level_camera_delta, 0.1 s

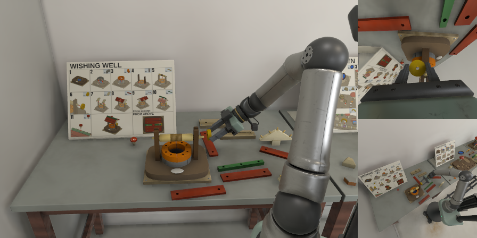R 125 583 936, -76 65 1, 10 13 -99, 43. Camera 1611, 0 48 88, 100 1 0

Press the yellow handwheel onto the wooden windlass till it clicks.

R499495479488506505488
